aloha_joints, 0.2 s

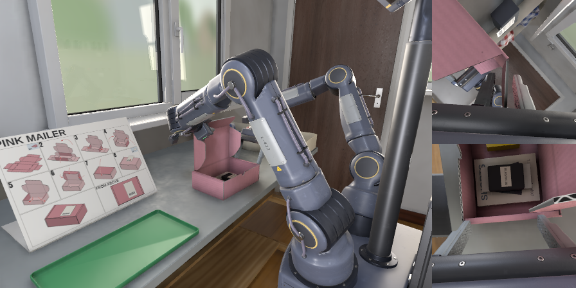R joints 4 31 10 87 1 64 -89, 505 -134 79, -2 44 -90, 100 5 0, 100. L joints -10 26 -9 91 68 56 21, 561 41 234, 35 -89 -28, 68 3 73, 26. Torso joints 362. Base. Camera -133 734 447, 66 -70 -28, -72 -69 1
[-0.167, 0.446, -0.163, 1.588, 1.194, 0.986, 0.371, 0.24, 0.070, 0.542, 0.168, 1.510, 0.024, 1.111, -1.549, 0.91, 0.362, 0.000, 0.000, 0.000]

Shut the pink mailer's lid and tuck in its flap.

[-0.172, 0.432, -0.164, 1.595, 1.189, 0.984, 0.382, 0.24, 0.063, 0.556, 0.160, 1.528, 0.006, 1.080, -1.544, 0.91, 0.361, 0.000, 0.000, 0.000]
